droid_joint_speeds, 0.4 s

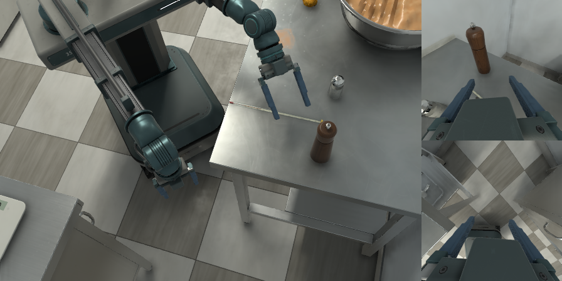R joints -6 139 113 0 -90 10, 700 -98 6, 0 0 -100, -6 -100 0, 80. L joints 14 18 43 24 -40 -30, 689 264 102, 80 -7 -60, -9 -100 0, 80. Torso joints 555. Camera 1142 -79 1093, -43 10 -90, 46 88 -12

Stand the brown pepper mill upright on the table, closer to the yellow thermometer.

[0.00, 0.000, 0.000, 0.00, 0.00, 0.00, 0.00, -0.02, -0.022, -0.023, 0.00, 0.00, 0.00, 0.00, 0.000]
